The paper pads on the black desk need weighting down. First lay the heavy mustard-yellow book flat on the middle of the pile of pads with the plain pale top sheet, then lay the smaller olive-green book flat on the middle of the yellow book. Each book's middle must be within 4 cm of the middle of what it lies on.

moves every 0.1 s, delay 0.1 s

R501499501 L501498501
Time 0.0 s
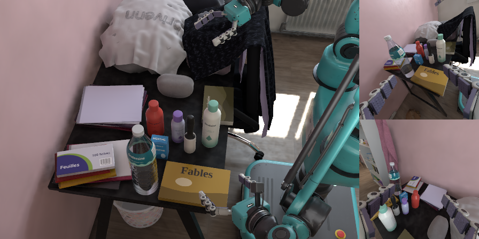C551 R521697501417533455457515589116e647614500 L528726374455541579588508546116e601629375

R503502493503499500500 L502497494500499500500
R506508482507497500496 L503496484500497500500
R509515467512494499500 L504495476500495500500
R510521456516492499494 L504495473500494500500
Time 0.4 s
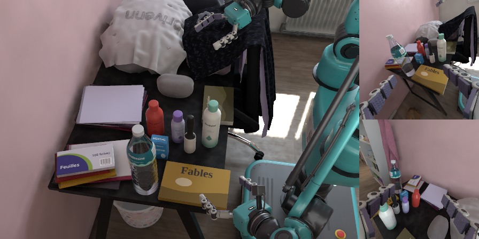C551 R521699497418535455455510589116e648614500 L529725371453541578587508548116e602629374

R511525449519491499500 L503495479
R511527447520491499497
R511527446520491499500 L501498498500499500500
R511527446520491499500 L501498501
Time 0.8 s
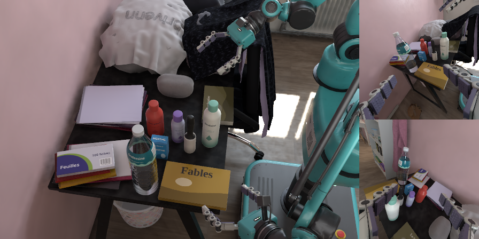C551 R525709479424547456446490584107e650614500 L529724364450541576585508552116e604630372

R511528445520490498500
R511528445520490498495
R510528446519490498500
R510528446519491499500
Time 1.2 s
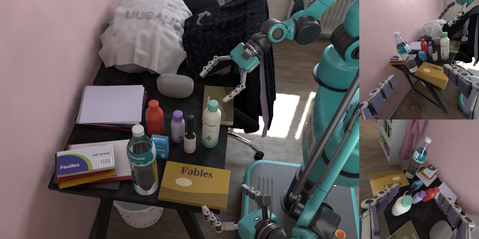C551 R528719458429559461437471572102e645614500 L529724364449541576585508552116e604630372

R510528447520491498500
R511528448520491498496
R511527450520490498500
R511528452520490498500
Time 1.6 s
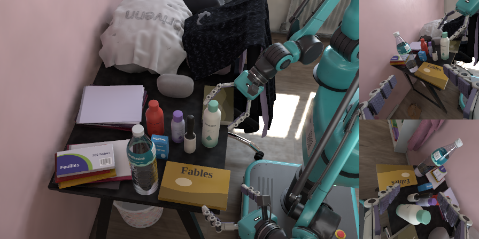C551 R532730439434569470429456555098e634616493 L529724364449541576585508552116e604630372

R510528454520490498500
R510529455519491498496
R510528457519491498500
R510529458520491498500
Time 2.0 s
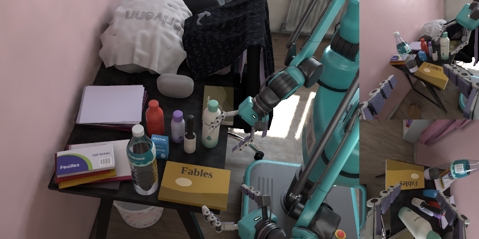C551 R535741421438576481423446534094e624620479 L529724364449541576585508552116e604629373

R509526463517492498500
R508522469512494498500
R506515480
R504507490502499499500
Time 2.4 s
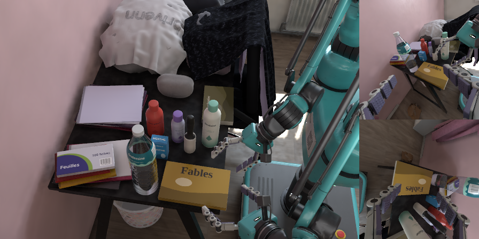C551 R538751408440580491420442516094e618627465 L529724364449541576585508552116e604629373

hold
hold
hold
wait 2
L502498501
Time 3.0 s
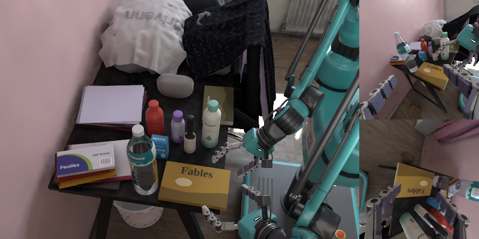C551 R538752406441580492420443515094e617629462 L529724364449541576585508552116e604629373

R501497502 L502497501
R501496502 L502496502
hold
hold
hold
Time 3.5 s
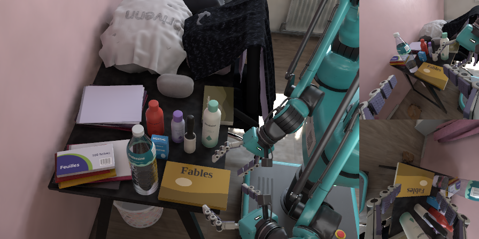C551 R538752407441580492419443515094e617629463 L530723364449541576585508552116e604629373

R501499500 L501499500
R501502500e499505499 L502502500e499505498
R501508501e499511499 L502508501e499511498
R501516501e499519499 L501516501e499519499
R501523501e498525498 L501523501e498525498
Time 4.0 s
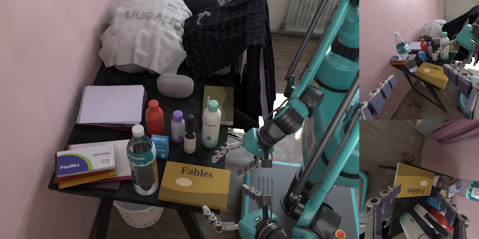C551 R538753407441580492420443515094e617630463 L530725364449541576585508552116e604630373

R501529500e496529496 L501528501e497529496
R501529500e497529496 L501528501e497529496
R501526501e498527497 L501526500e498527497
R501521501e499524500 L501521501e499524499
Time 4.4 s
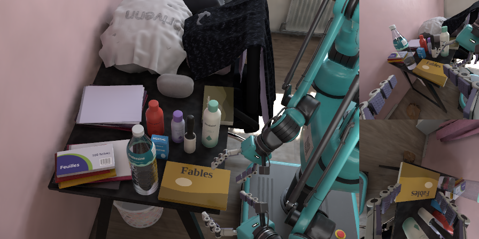C551 R538764407441580492420443515094e616640462 L530735364449541576585508552116e604640372

R501520501e500524500 L501521501e500524499
R501521501e500524500 L501521501e500525500
R501522501e500525500 L501522500e500525499
R501522501e500524500 L501521500e500524500
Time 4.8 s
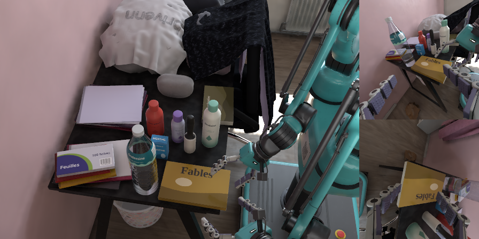C551 R538772407441580492420443515094e616648462 L530744364449541576585508552116e603649372

R501520501e500523499 L501520501e500523499
R501521500e499524499 L501521501e499524499
R501522500e500525499 L501522501e500525499
R501521500e500524500 L501520501e500524500
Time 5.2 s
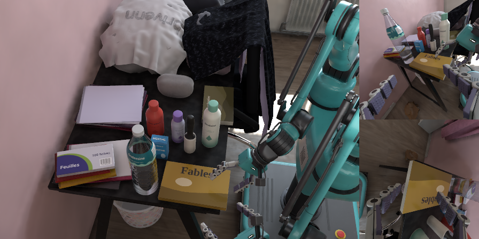C551 R538781407441580492420443515094e616657462 L530752364449541576585508552116e603657372

R501516501e503521503 L501515501e502521503
R501508501e503514504 L501508501e502514503
hold
hold
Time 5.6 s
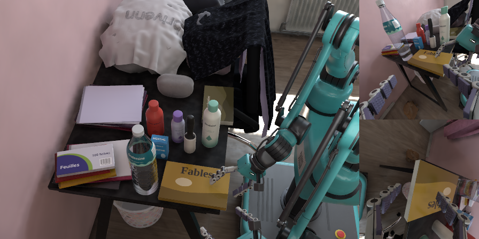C551 R538787407441580492419443515094e617664463 L530759364449541576585508552116e604665373

hold
hold
hold
hold
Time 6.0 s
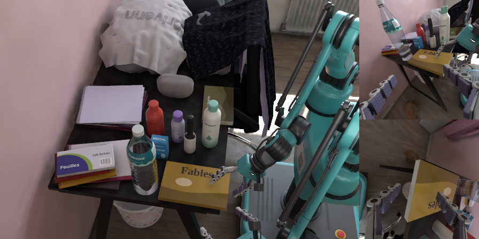C551 R538787407441580492420443515094e617664463 L530759364449541576585508552116e604665373

R501500501
R500502501
R499504500
R498505500
R499505500
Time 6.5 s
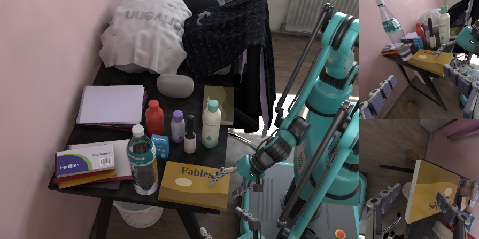C551 R538789407441580492420443515094e617665462 L530759364449541576585508552116e604665373

R500505501
R501505501
R501506501
R501506500
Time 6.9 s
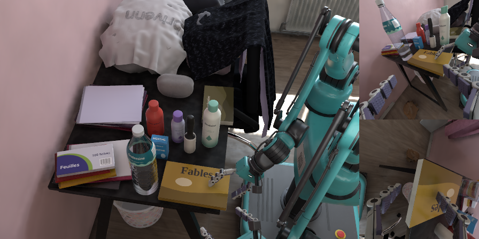C551 R538791407441580491420443515094e615666460 L530759364449541576585508552116e604665373

R501505500
R501498501
hold
hold
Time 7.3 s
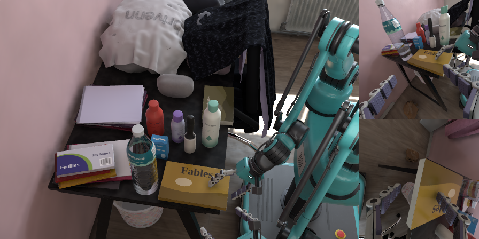C551 R538792407440580492420442515094e614667459 L530759364449541576585508552116e604665373

hold
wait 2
R502500500
R503500500
R507500499
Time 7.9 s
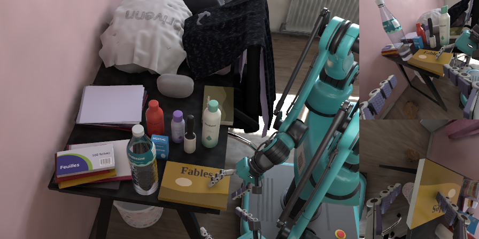C551 R538792407441580492420442515094e615667460 L530759364449541576585508552116e604665373

R511500498
R514500498
R514500498
R511500499
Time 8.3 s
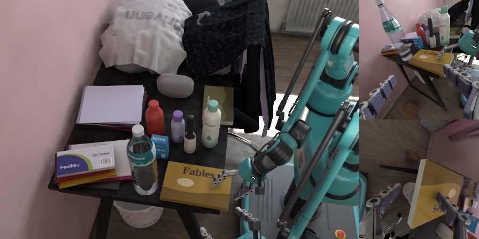C551 R541792406441580492420442515095e616667459 L530759364449541576585508552116e604665373

R507499500
R504495500
R502491500
R496491501
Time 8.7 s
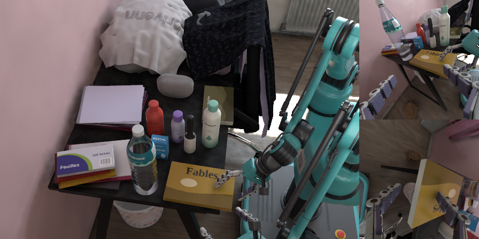C551 R543792406441580492420442515094e617666459 L530759364449541576585508552116e604665373

R490495503
R486499504
R486501504
R491500502
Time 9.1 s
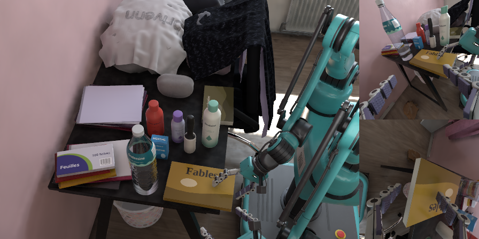C551 R539790407441580492419443515094e616666461 L530759364449541576585508552116e604665373

R496499501
hold
hold
R501499501500500501460
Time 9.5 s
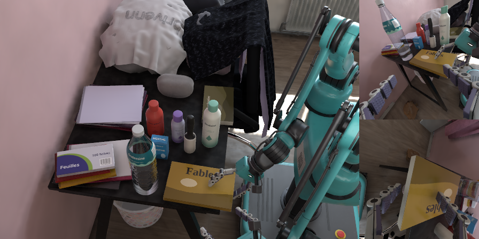C551 R537791407441580492419443515094e615666461 L530759364449541576585508552116e604665373

R501499501500500500460
R501498501500500500460
R501499500500500500460
R501503500499500498490
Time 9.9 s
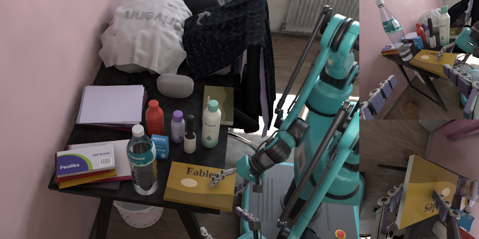C551 R537790407439579492421440515073e615666461 L530759364449541576585508552116e604665373

R501503500499500495490
R500502500498500494490
R498497500498500493490
R496490500498501493490
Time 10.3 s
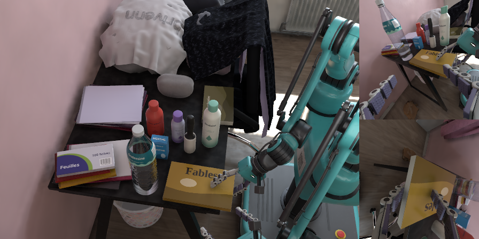C551 R537789407436576492424437514066e616666460 L530759364449541576585508552116e604665373

R498486501498501493490
R501484501498500493490
R503482501499500493490
R503480501499500494490
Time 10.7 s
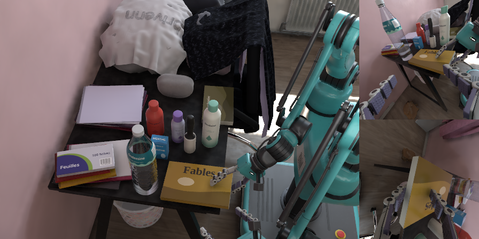C551 R536784407437577492423438515059e618664463 L530759364449541576585508552116e604665373

R503477501499500495462
R502475501499500496490
R500473501499500496490
R497472501498500495490
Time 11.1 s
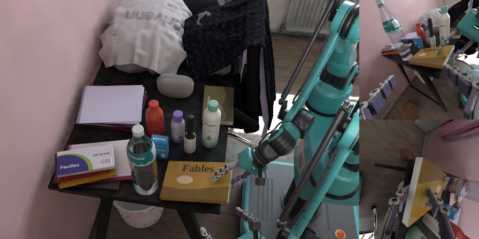C551 R536775407437577493423438514046e622660468 L530759364449541576585508552116e604665373

R493469503498500496468
R490465504499500498464
R487463504
R483463504499500498490
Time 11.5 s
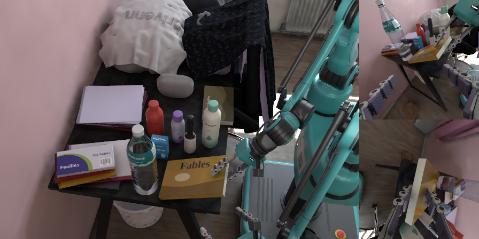C551 R534764408439579492421440515035e626656475 L530759364449541576585508552116e604665373

R478464505499501497490
R474465506499501497490
R470466506499500498490
R471467507499500499490
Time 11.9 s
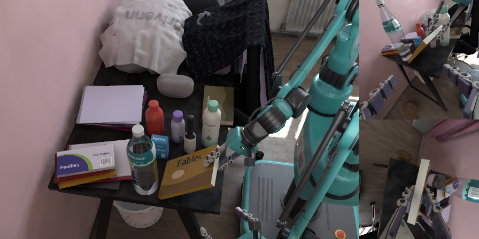C551 R524750409440580492420442515023e628654481 L530759364449541576585508552116e604665373

R480467505499500500490
R493468503499500500490
R501476501500500500490
R503486501500500501490
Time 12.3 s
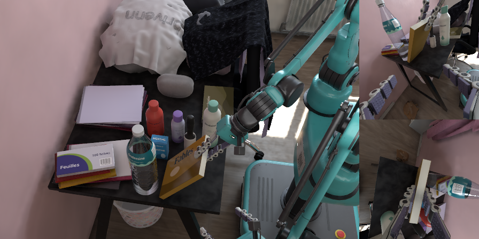C551 R518741411441580491419443516019e629654483 L529759364449541576585508552116e604665373

R501494500500500502490
R501496500
hold
hold
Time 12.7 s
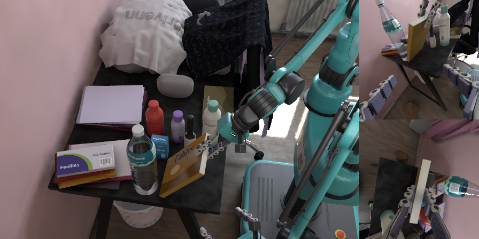C551 R519739410441580492420442516019e630653484 L530759364449541576585508552116e604665373

hold
R504485501499496500500
R507471502498492499500
R510453507496487498500
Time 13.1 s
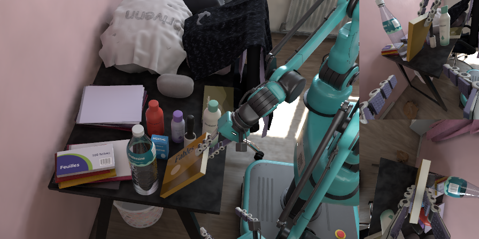C551 R519737410442581489419443514019e630653484 L529759364449541576585507552116e604665373

R512443513496485498500
R511439521497485498500
R510440528498487500500
R506444536498489501500
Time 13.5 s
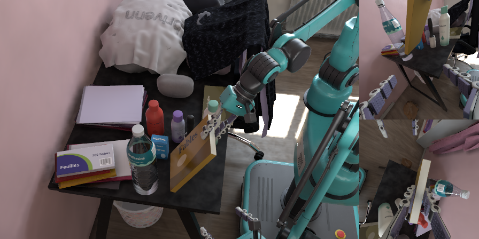C551 R523717415450583475415448501019e639650494 L530759364449541576585508552116e604665373

R503449543499491502500
R498455550500494502500
R493462554500495503500
R487469557500497504500
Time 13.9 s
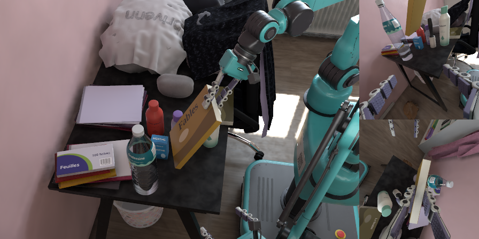C551 R523698433453582468415447491019e649650501 L530759364449541576585508552116e604665373

R482476559501498505500
R476483560502499506500
R472490559502500506500
R467496557502501506500
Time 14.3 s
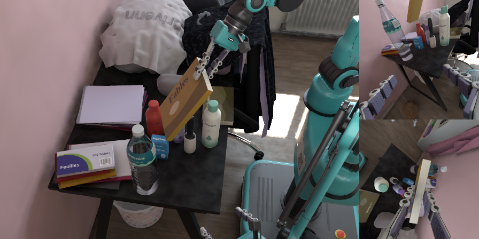C551 R516692452450580467418444488019e651650501 L530759364449541576585508552116e604665373

R463501554502503506500
R459506551502503506500
R456510548502504506500
R454514544502504506500
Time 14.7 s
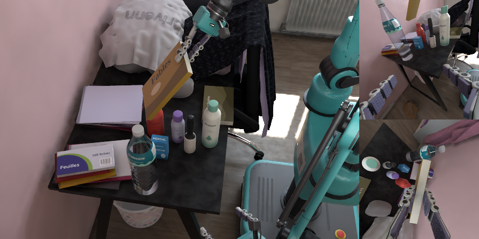C551 R501694471444577470421439489019e645650500 L530759364449541576585508552116e604665373

R453517541502504506500
R452520537501504506500
R450522534501504505500
R449524531501504504500
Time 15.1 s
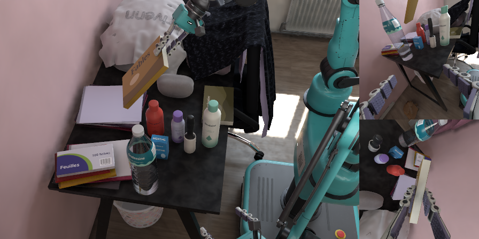C551 R484701485439574474425435491019e632651500 L530759364449541576585508552116e604665373

R449526527501504504500
R449529524500503503500
R449531521500503502500
R449533518
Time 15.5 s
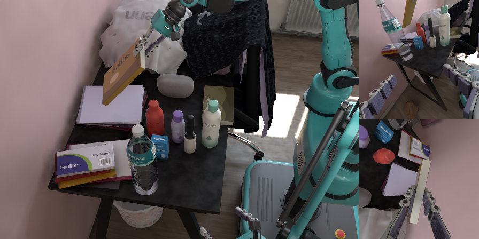C551 R464712495436573477426433494019e615656502 L530759364449541576585508552116e604665373

R450534514499501500500
R455533510499500499500
R462531508499500498500
R472528504
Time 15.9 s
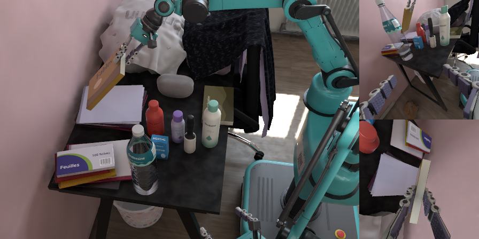C551 R446725500437574477424435495019e595667505 L529759364449541576585508552116e604665373

R481523502
R491513500
hold
hold
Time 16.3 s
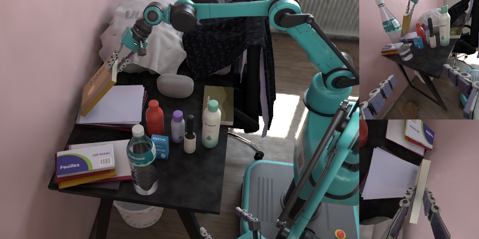C551 R439733501438575477424435495019e586675506 L530759364449541576585508552116e604665373

hold
hold
R501502501
R500507502500500500510
R500507502500500500509
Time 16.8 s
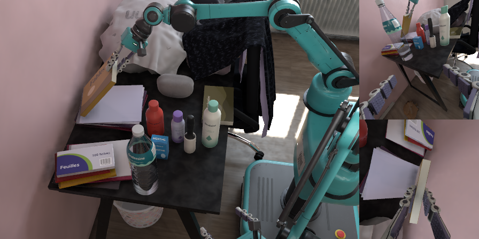C551 R439734501438575477424436495019e585676506 L530759364449541576585508552116e604665373

R501502501
hold
R503499501499500501508
R509506501
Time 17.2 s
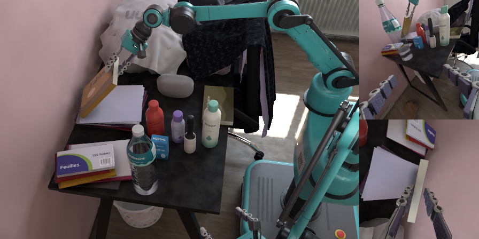C551 R439736501438575477423436495029e585676506 L530759364449541576585508552116e604665373

R517514502500500501517
R522520502
R524524502500500500508
R523527502
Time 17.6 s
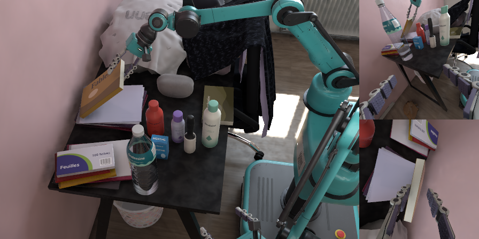C551 R444741501437574477424435495046e588673506 L530759364449541576585508552116e604665373

R521529502500500499507
R518530501
R516531501
R514532501
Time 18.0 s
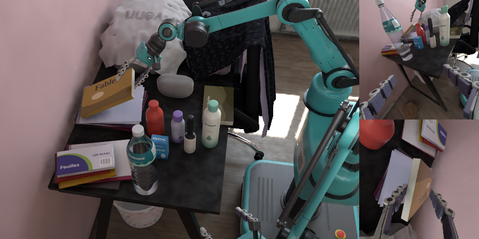C551 R451752502437575477424435495062e591671506 L530759364449541576585508552116e604665373

R513532502
R512527501
R511522501500500500503
R512514501
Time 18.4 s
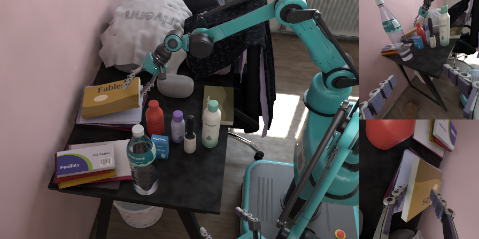C551 R456765502437575477424435495062e589672507 L530759364449541576585508552116e604665373

R512509502
R513504502
R513502502
R513500501
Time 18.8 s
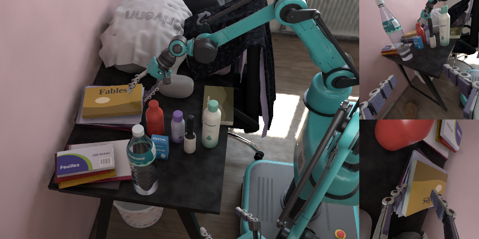C551 R459769502437574477424435495065e590672507 L530759364449541576585508552116e604665373

R512500501
R509499501
hold
hold
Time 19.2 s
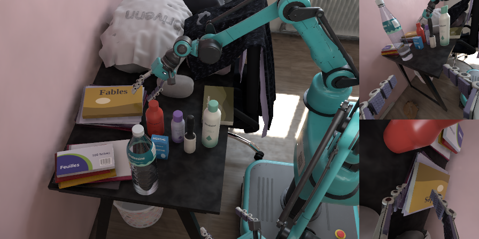C551 R463769502437574477424435495065e592670507 L530759364449541576585508552116e604665373

hold
R508486504 L503496513
R515473508 L506495528499501500500
R518459519500503500500 L511494545495504499500
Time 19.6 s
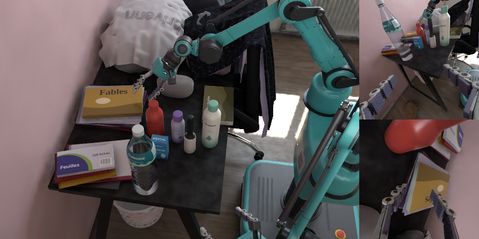C551 R465767503438575477424435495065e595667507 L530759366450541576585507552116e605663375

R517454529500506500500 L516496554491507497500
R512454539500508500500 L521499559487510494500
R510456546500508500500 L525502559485511493500
R510458549500508500500 L528505558484511492500
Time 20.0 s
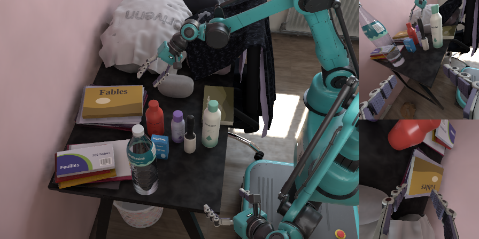C551 R470751514437575482424435500065e606661509 L535758386459552575590509543116e612655391

R511460550500508501500 L530507556483510492497
R513460550500508501500 L531508555483509491500
R515461550500508501500 L531509555482508492500
R516461550500508500500 L530510555482506493500
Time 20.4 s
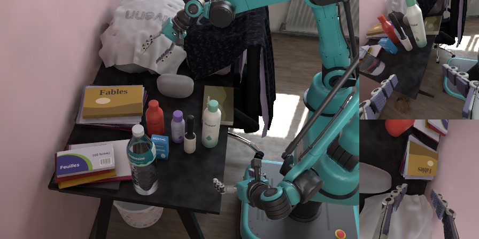C551 R474737532435575488424435508065e613657511 L546762406474571566595506530113e626650408

R517461549500508500500 L529511555481505495500
R517460548500509500500 L528510555481504497500
R516460546500509501500 L526510556482503499500
R513465540500508501500 L522509556483503501497
